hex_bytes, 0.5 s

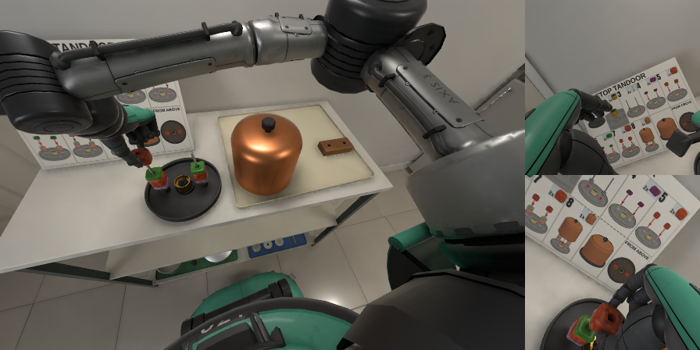R -241 288 247, -5 100 -1, -24 0 97, 17, tips 15 25 124, 15 69 125, 7 45 63, -10 42 56, -22 42 51. L -367 79 131, 12 91 40, 32 35 -88, 96, tips 15 12 123, 21 -106 124, 4 -106 125, -13 -107 122, -28 -104 102. Base. Camera 444, 5 81 58, 100 -6 0

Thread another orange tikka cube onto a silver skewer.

7EC8009F5800800800FAE800800800800800800800800800800800800800800800800800800800800800000800800800800800800800800800800800800800800800800800800
